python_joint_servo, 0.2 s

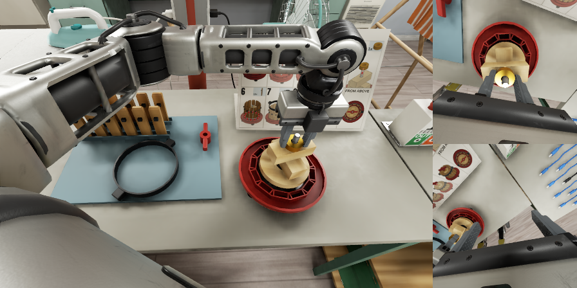R joints 108 35 -104 62 -76 94 -155, 561 -273 301, 0 0 -100, 0 -100 0, 110. L joints 79 13 -83 86 -101 94 99, 448 4 165, 0 0 -100, 46 -89 0, 39. Torso joints 460. Base. Head 26 52. Camera 108 33 526, 56 27 -78, 43 -90 0
right.servo_j([1.878, 0.616, -1.810, 1.080, -1.323, 1.637, -2.700])
right.gripper.move(0.110)
left.servo_j([1.373, 0.235, -1.443, 1.504, -1.768, 1.633, 1.728])
left.gripper.move(0.039)
torso.move(0.460)
base.move(0.000, 0.000, 0.000)
head.move(0.449, 0.901)

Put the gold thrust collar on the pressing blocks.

left.servo_j([1.371, 0.234, -1.445, 1.503, -1.769, 1.631, 1.727])
left.gripper.move(0.052)
